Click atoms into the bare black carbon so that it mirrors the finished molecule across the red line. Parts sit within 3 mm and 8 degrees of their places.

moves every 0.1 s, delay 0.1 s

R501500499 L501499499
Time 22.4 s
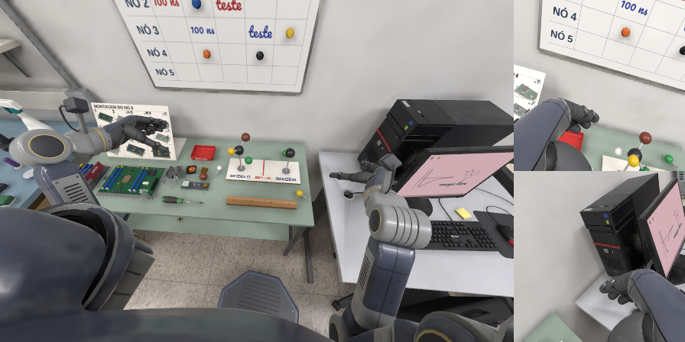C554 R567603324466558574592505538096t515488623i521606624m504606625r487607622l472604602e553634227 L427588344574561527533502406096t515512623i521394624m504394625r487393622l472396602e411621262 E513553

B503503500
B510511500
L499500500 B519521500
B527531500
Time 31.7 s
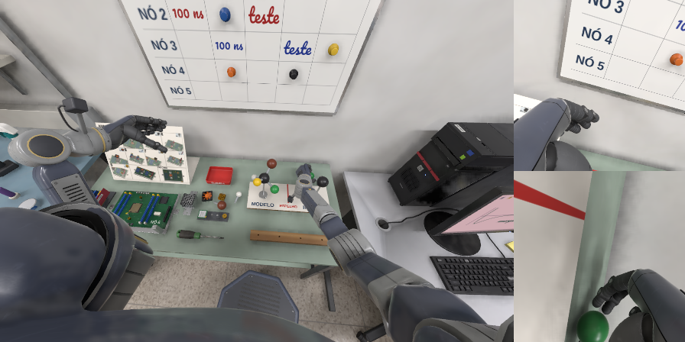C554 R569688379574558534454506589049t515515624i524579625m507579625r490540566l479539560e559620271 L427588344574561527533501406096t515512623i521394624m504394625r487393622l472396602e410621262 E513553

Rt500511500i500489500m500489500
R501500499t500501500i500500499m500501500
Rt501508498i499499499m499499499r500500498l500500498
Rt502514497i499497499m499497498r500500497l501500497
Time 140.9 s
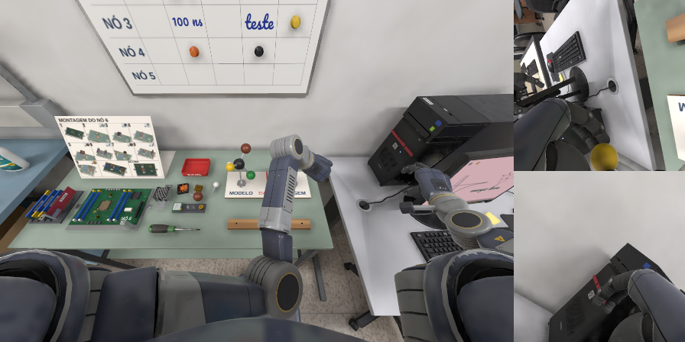C553 R626623330522583551513446583053t515513624i524581625m506581625r490541566l479539559e621554216 L550625345525565572422469555027t515475624i524433625m507433625r490457555l478458551e505602253 E500553

L497503503501501500500e503495500
L498502502e503495500
L498501501e503496500
L498501501e503496501
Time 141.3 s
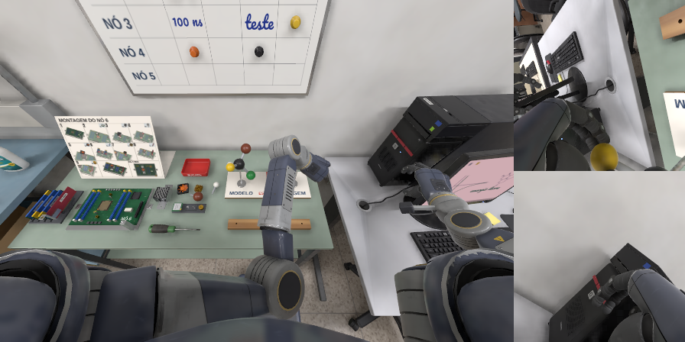C553 R626623330522583551513446583053t515513624i524581625m506581625r490541566l479539559e621554216 L549626346526564572423468555027t515475624i524433625m507433625r490457555l478458551e506601254 E500553

L498501501e502496501
L497500501e502497501
hold
hold
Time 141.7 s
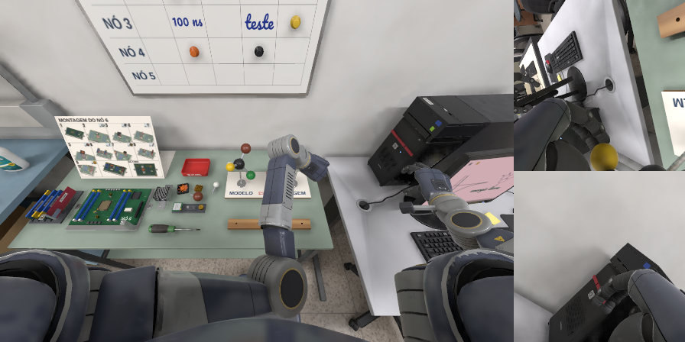C553 R626623330522583551513446583053t515513624i524581625m506581625r490541566l479539559e621554216 L548627347526564572423468555027t515475624i524433625m507433625r490457555l478458551e507599254 E500553

hold
L498501500e502496500
L497502502e504493501
L497502502e504493501
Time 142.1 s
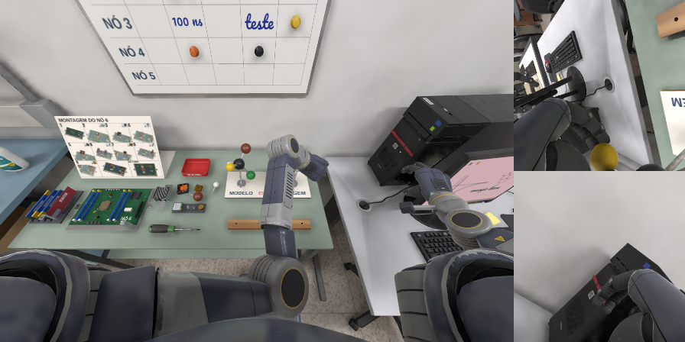C553 R626623330522583551513446583053t515513624i524581625m506581625r490541566l479539559e621553216 L548627348526564572423468555027t515475624i524433625m507433625r490457555l478458551e507599254 E500553

L497502502e504493501
L498501502e503494501
L498501502e502496502
Le501498501
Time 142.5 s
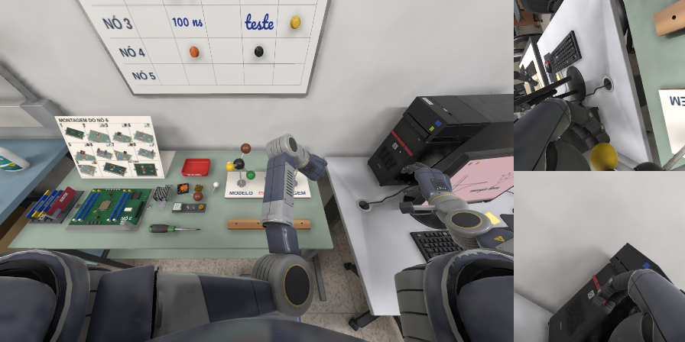C553 R626623330522583551513445583053t515513624i524581625m506581625r490541566l479539559e621554216 L548628349526564572423468556027t515475624i524433625m507432625r490457555l478458551e509596254 E500553

L498501501
L498500500
L499499499e497505500
L500498497e496507500
L501497496e497506499
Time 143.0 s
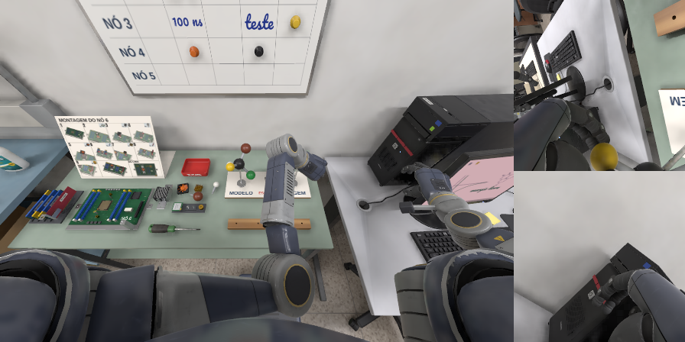C553 R626623330522583551513446583053t515513624i524581625m506581625r490541566l479539559e621553216 L548628348526564572423468556027t516475624i524433625m507432625r490457555l478458551e509596254 E500553

L501497496e498503499
hold
hold
hold
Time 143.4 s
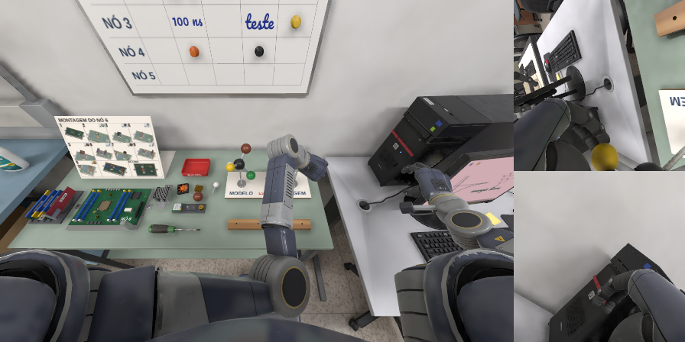C553 R626623329522583551513446583053t515513624i524581625m506581625r490541566l479539559e621554215 L548628348525564572423468555027t516475624i524433625m507433625r490457555l478458551e508598253 E500553

Rt500505500i500495500m500495500 L500498498t501493499i500504499m499504499
L499499499t500499500i500499500m500499500
Rt500505500i500495500m500495500 Lt500501500i500498500m500498500
Rt501503500i499499500m500498500r500500499 Lt500502500i500497500m501497500
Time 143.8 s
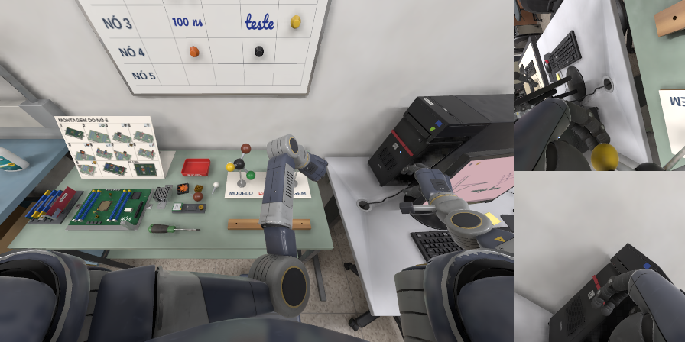C553 R626623329522583551513446583046t515516624i524577625m506577625r490541566l479539559e621554215 L548628348526564572423468555029t516476624i524433625m506432625r490457555l478458551e508598254 E500553

Rt501508499i499496500m500496499r500500498l500500498 L499497497t500503500i500496500m500496500
Rt500501500i500499500m500498500r500500499l500501500 L498495494t500508500i500492500m500492500r500501502l500501501
Rm500501500r500500501l500500501 L497489487500499500500t499507500r500501503l501502505
R496500499r500500501 L495485481499498500500t499504500m500495500r500502507l501501504
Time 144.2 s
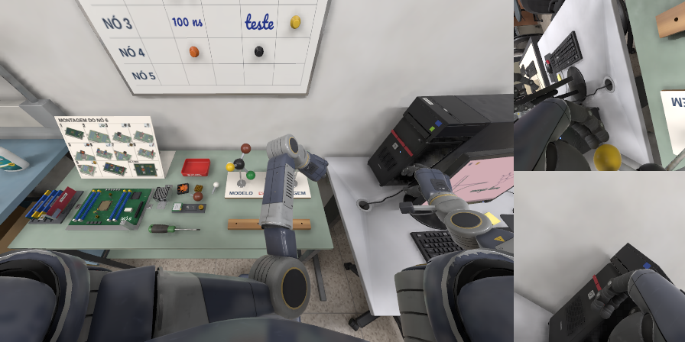C553 R626623329522583551513446583036t515522624i523574625m506573625r490540565l479539558e621554216 L548626347526564572423468555038t516480624i524427625m507427625r490458556l478458551e508598253 E500553

R485502498 L487489479497496499500r500500505l501502504
R471506499e504496514 L476497480495493499500r500501503l501501504e494513485
R459509500e506499521 L465507482493489498500r500500502l500501504e489519484
R452511501e507507525 L457514484492485497500i499499500r500500502
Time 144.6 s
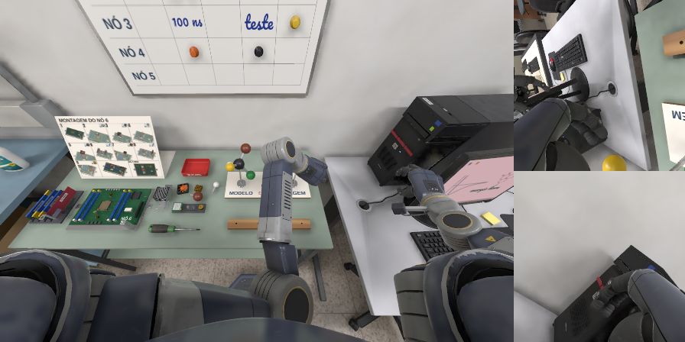C553 R622624329522583551513445583041t515519624i524575625m506575625r490540566l479539560e622553219 L544622340523566572420471553047t515484624i524423625m507422625r490459562l479461556e507600246 E500553

R449512501e507516526 L455516485491484498500r500500502l500500502
R448512499e507521527 L456517485491484498500r500500502
R449510499 L457516486491484498500r500500502
R449509499 L456513486492484498500
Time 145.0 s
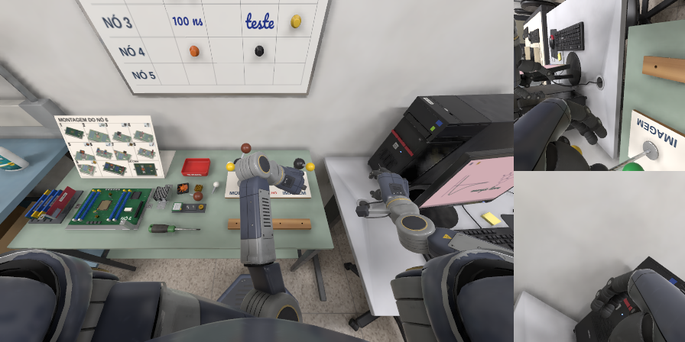C553 R598629330522583551513445583041t515519624i524575625m506575625r490540566l479539560e625558230 L523629331509575566408481534047t515484624i523422625m507422625r490459565l478461559e504606239 E500553

R447507499e497537532 L453511486492483498500e494503489
R447505499500499499500e493538535 L451509486492483498500e496501492
R447504498500497497500e489538535 L450506485494483498500e498501495
R447502498500495496500e486537535 L450503485495484498500e499502498
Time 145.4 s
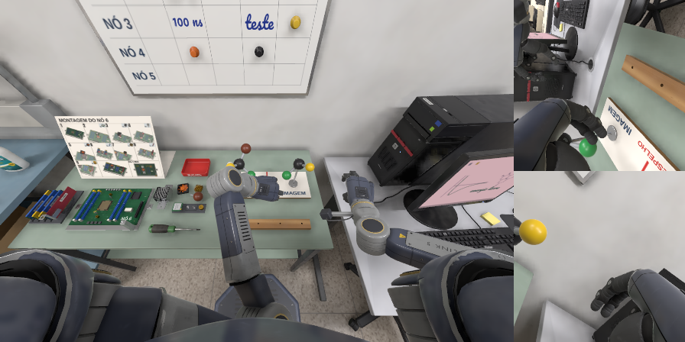C553 R576634329522583551512445583041t515519624i524575625m506575625r490540566l479539560e624576244 L502635325496582557401487512047t515484624i523422625m507422625r490459566l478461560e501609234 E500553

R447499497500493495500e482534535 L450500484496486499500e498502502
R447497497501492494500e478532535 L449498484497487500500e498503506
R447496497501491494500e475530535 L449495484499488500500e497505510
R448495496500490493500e472527533 L449494485500489500500e495507515
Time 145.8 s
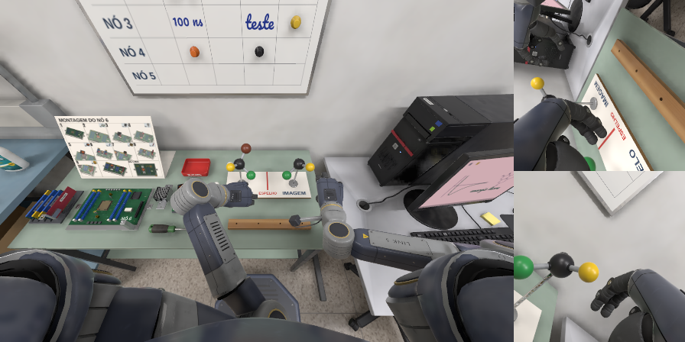C553 R552634328523581554500445583041t515519624i524575625m506575625r490540566l479539560e615591260 L479636318486586550401490490047t515484624i523422625m507422625r490459566l478461560e500610235 E500553

R448494496500489492500e469524531 L449492486501491501500
R448493496500488492500e467521529 L449491486503492501500e475523517
R448492495499487492500e466519527 L449490488504494502500e456535511
R448492495499486492500e465515525 L448489490505496502500e444537509
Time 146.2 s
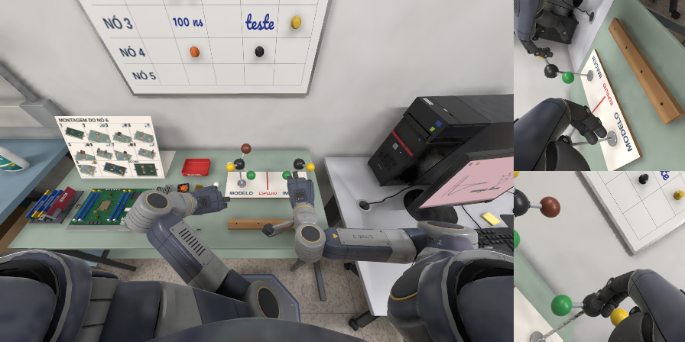C553 R530631327523578558480446582041t515519624i524575625m506575625r490540566l479539560e602603274 L457632311478584549404490475047t515484624i523422625m507422625r490459566l478461560e494616241 E500553

R451492496500486492500e467511523 L450489493505497502500e434535501
R454493497499486492500e468508521 L454489495505498503500e424531487
R455494498499486492500e470504520 L455488498506499503500e417522477
R456495499499486492500e470501520 L455486501507499503500e420510477
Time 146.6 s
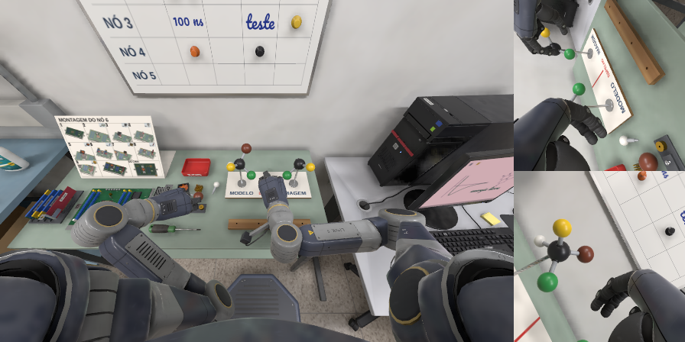C553 R508628325521577561456452576041t515519624i524575625m506575625r490540566l479539560e587608284 L435627308473580554405488470047t515484624i523422625m507422625r490459566l478461560e466631241 E500553

R456497501499485492500e471497520 L454484504507500503500e430501484
R454499503498484492500e471494520 L453482507507501503500e440495495
R453502506498484492500e471490520 L453480511506501502500e445490501
R454506509498484492500e472487520 L453480512
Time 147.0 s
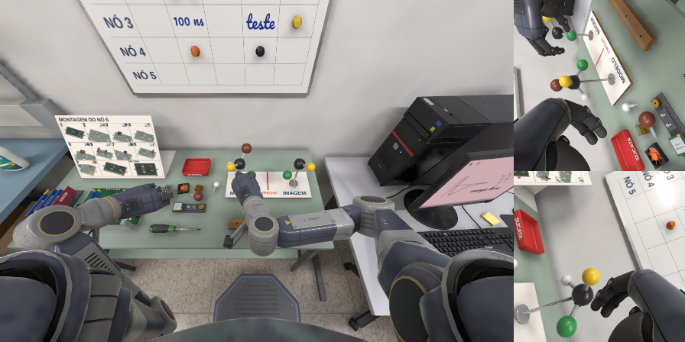C553 R488627326517576563434461565041t515519624i524575625m506575625r490540566l479539560e573608294 L415620310469573561406487469047t515484624i523422625m507422625r490459566l478461560e434633234 E500553

R456510513498484492500e475486518 L457481510
R458516517498484492500e478485516 L464483507501499501500
R463522522498485493500e482485513 L477488505
R470527527498486493500 L491495502
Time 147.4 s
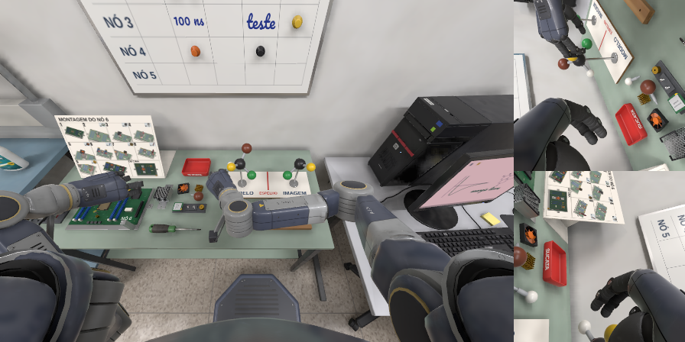C553 R470630331513576564418472550041t515519624i524575625m506575625r490540566l479539560e560602301 L398612314469571563406487469047t515484624i523422625m507422625r490459566l478461560e412625234 E500553

R476531530497487494500
R477532531498489496500
R480532529499493497500
R484530524 L501499498
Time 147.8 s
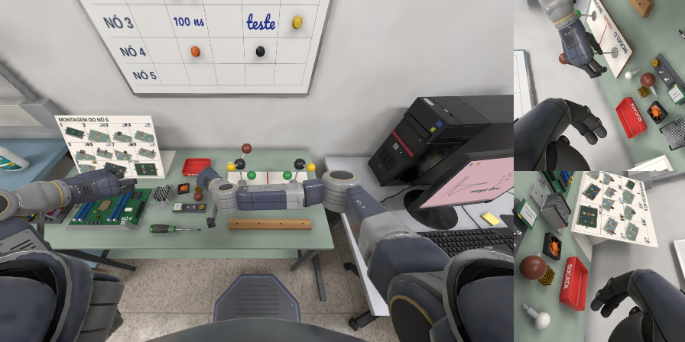C553 R453645344508577563406484532041t515519624i524575625m506575625r490540566l479539560e552597305 L393611315468571563406487468047t515484624i523422625m507422625r490459566l478461560e410624234 E500553

R491526518500499501500e484502498
R498522511
R503515506 L502499499
hold
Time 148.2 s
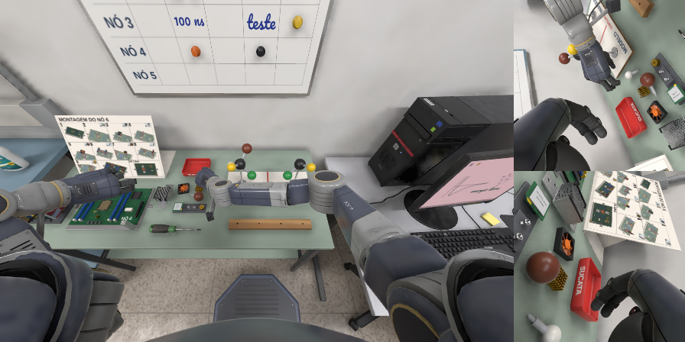C553 R448657352508577563405486529041t515519624i524575625m506575625r490540566l479539560e545598304 L393611315468571563406487468047t515484624i523422625m507422625r490459566l478461560e410624234 E500553

hold
hold
hold
hold
hold
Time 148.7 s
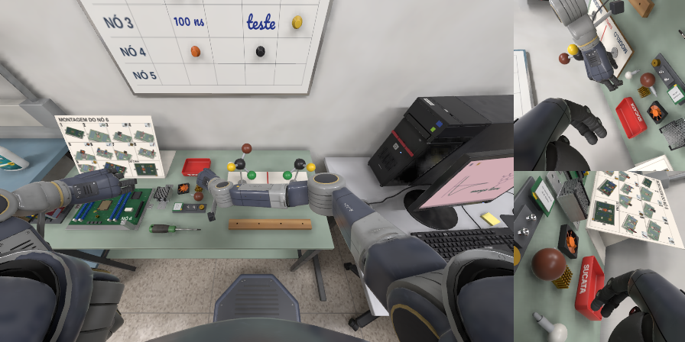C553 R449659353507577563405485529041t515519624i524575625m506575625r490540566l479539560e545599303 L393611315468571563406487468047t515484624i523422625m507422625r490459566l478461560e410624234 E500553

R503500500 L503499499
hold
R502499499
hold
L501500498
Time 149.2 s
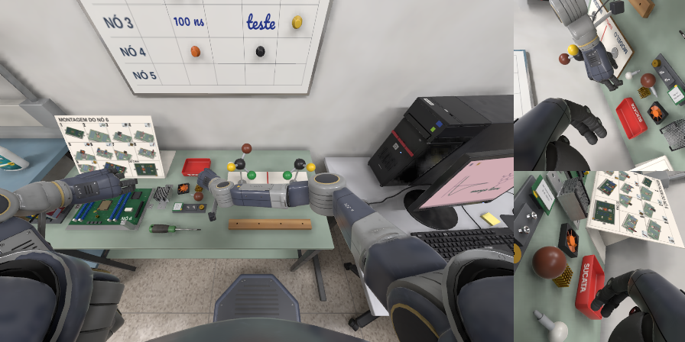C553 R449659353507577563405485529041t515519624i524575625m506575625r490540566l479539560e545599303 L393611315468571563406487468047t515484624i523422625m507422625r490459566l478461560e410624234 E500553

R501501500
R501511503500499500500
R501524506
R501527507500499500500
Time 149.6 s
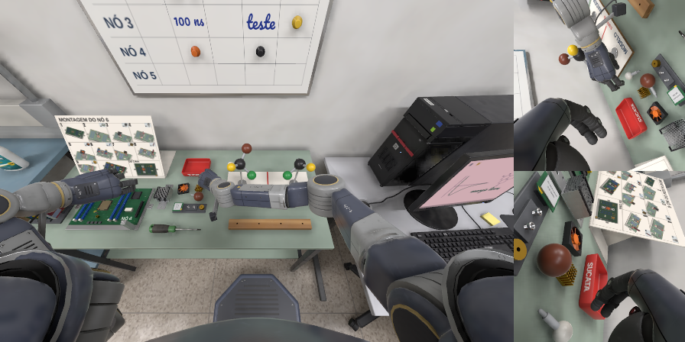C553 R449663354507577563405485528041t515519624i524575625m506575625r490540566l479539560e544600303 L394611315468571563406487468047t515484624i523422625m507422625r490459566l478461560e410624234 E500553

R502525507
R502517505
R502511501
R501504500
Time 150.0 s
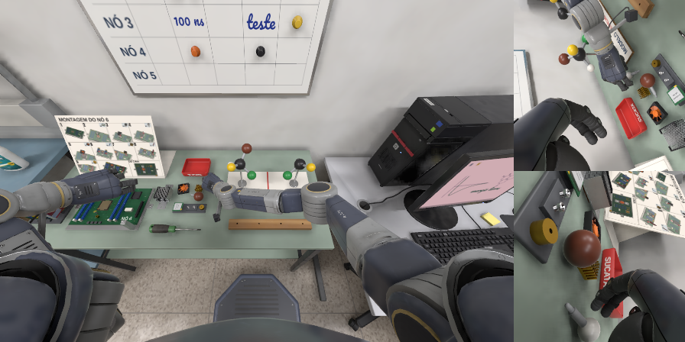C553 R449672357507577563405486528041t515519624i524575625m506575625r490540566l479539560e541604299 L394611315468571563406487468047t515484624i523422625m507422625r490459566l478461560e411624234 E500553

hold
hold
R502500500t500504500i500497500m500497500
R502501500t500512500i500488500m500488500
Rt500512500m500488500
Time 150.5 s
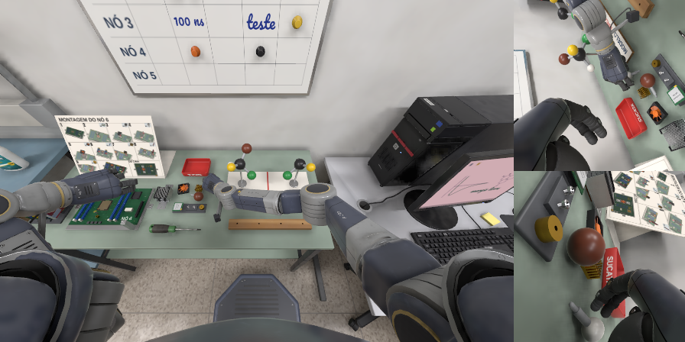C553 R450674358507577563405486528037t515521624i524573625m506574625r490540566l479539560e540605299 L394611315468571563406487468047t515484624i523422625m507422625r490459566l478461560e410624234 E500553

R501500499t500511500i500489500m500488500
Rt501503499i499499499m500500499l500500499
Rt501509497i499497498m500499498r500500497l500500498
R501500499t502514495i498495498m500497497l501500497
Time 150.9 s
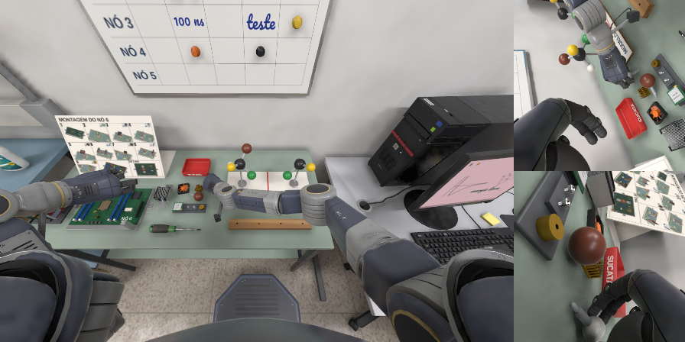C553 R450674358507577563405485528023t515527625i524565626m506565626r490540566l479539559e540605299 L394611315468571563406487468047t515484624i523422625m507422625r490459566l478461560e410624234 E500553

Ri499494498r500500497
R500496498t501513496i499491498m499493498r500500497l501501497
R501492497t501512497r500500497
R501487497r500500497l500500498e504492507
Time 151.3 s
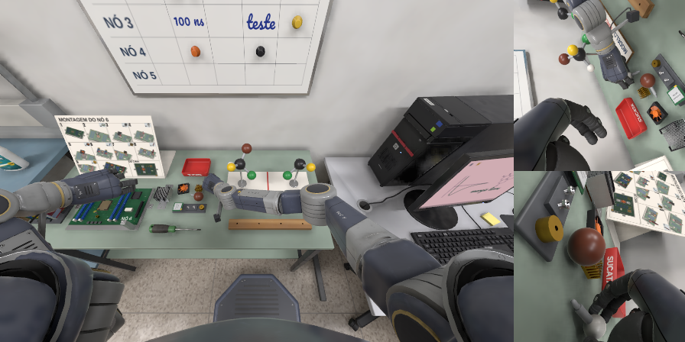C553 R449673357506578563405485528021t515530624i524566625m506565625r490540562l479540556e540605299 L394611315468571563406487468047t515484624i523422625m507422625r490459566l478461560e410624234 E500553

R501481496m500494498r500500497l500500498
R500476494
R500476494r500501497l500501498
R500485496
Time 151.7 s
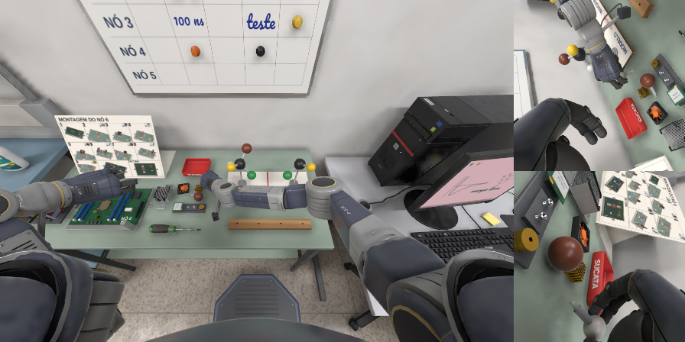C553 R449664355506577563405485528021t515529624i524565625m506565625r490540559l479540553e543601302 L394611315468571563406487468047t515484624i523422625m507422625r490459566l478461560e410624234 E500553

R501495498 L501499499
Rm500495498r499501499l500501499
hold
R501497499
R502485499r500501499
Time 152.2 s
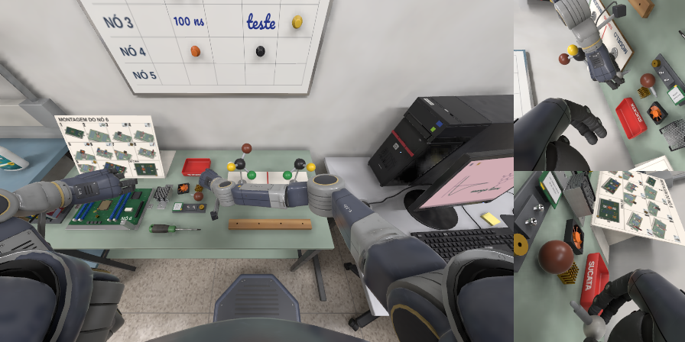C553 R449662355507577563405486528021t515529624i524565625m506565625r490542557l478541552e544600303 L394611315468571563406487468047t515484624i523422625m507422625r490459566l478461560e410624234 E500553

R504471499
R506459500e511479513
R507452501e511473515
R507448501498504501500e509474513
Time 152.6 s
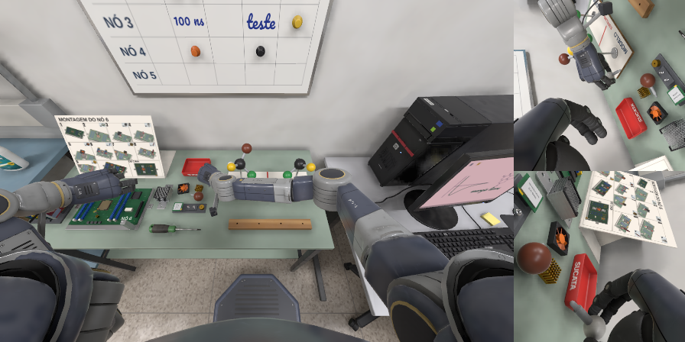C553 R451651355506577563405485528021t515529624i524565625m506565625r490542556l478541551e548595306 L394611315468571563406487468047t515484624i523422625m507422625r490459566l478461560e410624234 E500553

R508448502496508503500e506477510
R513450503494511505500e507480508
R520453505494513506500e511483506
R530459507494514506500
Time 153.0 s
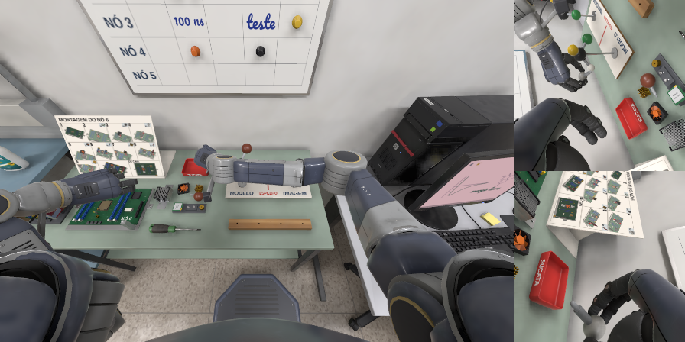C553 R455628356509581558409483538021t515529624i524565625m506565625r490542556l478541551e552584311 L393611315468571563406487468047t515484624i523422625m507422625r490459566l478461560e410624234 E500553

R538466509494515507500
R544475509494515508500
R547483510494514508500e533500494
R549489510494514509500e535502491
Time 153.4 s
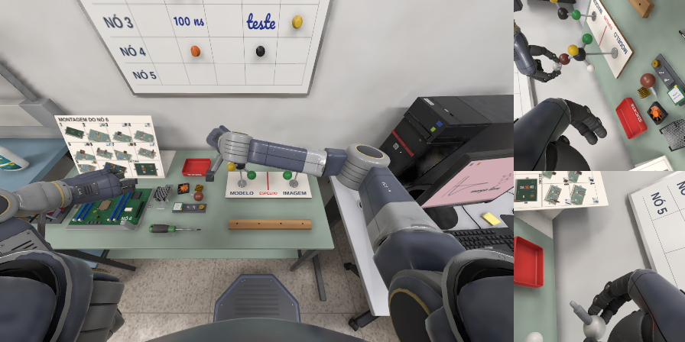C553 R470614360511587548422478559021t515529624i524565625m506565625r490542556l478541551e563582311 L394611315468571563406487468047t515484624i523422625m507422625r490459566l478461560e410624234 E500553

R550492510494514510500e535507487
R551497510495514510500e536513482
R552500510496514511500e535515478
R552502509497513511500e535517474
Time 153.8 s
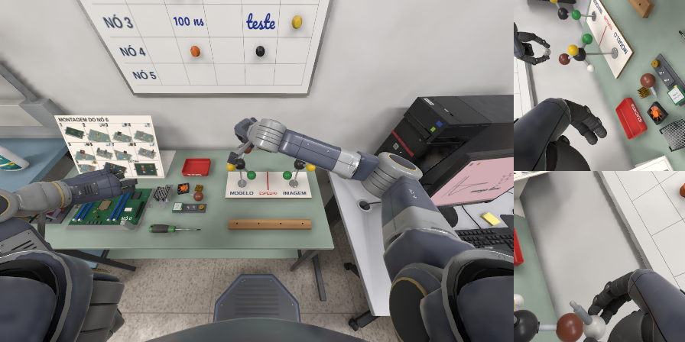C553 R492611364507592537440474576021t515529624i524565625m506565625r490542556l478541551e579585305 L393611315468571563406487468047t515484624i523422625m507422625r490459566l478461560e410624234 E500553

R552503509498511511500e532517471
R552505509499510512500e530519467
R552507508500510512500e527520464
R552509507501509512500e523520462
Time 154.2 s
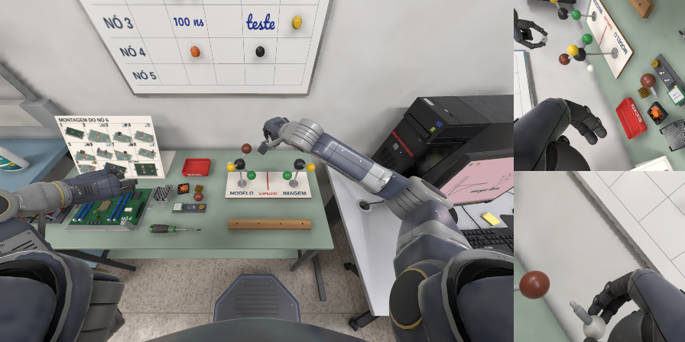C553 R514612369496594534460468586021t515529624i524565625m506565625r490542556l478541551e594593292 L393611315468571563406487468047t515484624i523422625m507422625r490459566l478461560e410624234 E500553

R551511507502508512500e520520460
R550515506503506512500e515519459
R549519505504505511500e512517459
R546524503505505511500e508516461
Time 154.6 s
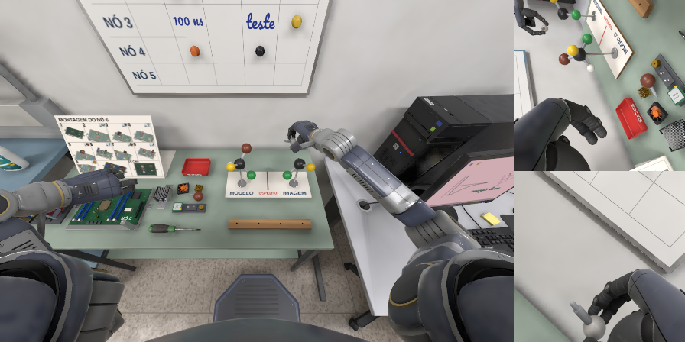C553 R536618373483591537478459589021t515529624i524565625m506565625r490542556l478541551e603602274 L393610315468571563406487468047t515484624i523422625m507422625r490459566l478461560e410624234 E500553

R541530500505505511500e505513464
R533538497505504510500e503510468
R525544495506502509500e503505475
R519544493506502507500e506497485
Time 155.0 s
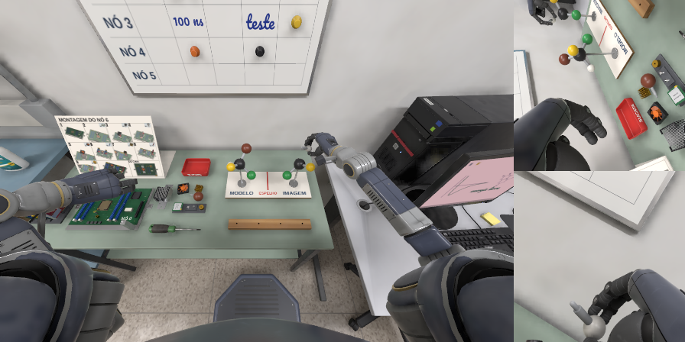C553 R554631374471584545491450586021t515529624i524565625m506565625r490542556l478541551e606608258 L393610315468571563406486468047t515484624i523422625m507422625r490459566l478461560e410624235 E500553

R515540492504502506500e509491495
R507530491503501504500t501514496i498492498m500496499l500500499
R500518491502500502500
R494505492
